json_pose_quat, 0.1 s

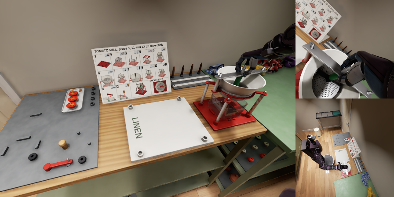R 519 -529 241, 3 0 -100, 100 -1 3, 21, tips 12 22 104, 19 56 105, 6 56 105, -8 36 47, -18 35 43. Base. Head -14 41. Camera 132 -24 529, 73 -18 -66, -24 -97 0
{"arm": {"position": [0.519, -0.529, 0.241], "rotation": [0.008, 0.709, 0.705, 0.011], "gripper": 0.021, "thumb": [0.012, 0.022, 0.104], "index": [0.019, 0.056, 0.105], "middle": [0.006, 0.056, 0.105], "ring": [-0.008, 0.036, 0.047], "little": [-0.018, 0.035, 0.043]}, "base": [0.000, 0.000, 0.000], "head": [-0.244, 0.715]}

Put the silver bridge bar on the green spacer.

{"arm": {"position": [0.519, -0.529, 0.240], "rotation": [0.007, 0.709, 0.705, 0.011], "gripper": 0.023, "thumb": [0.012, 0.020, 0.104], "index": [0.019, 0.058, 0.105], "middle": [0.006, 0.058, 0.105], "ring": [-0.009, 0.037, 0.047]}}
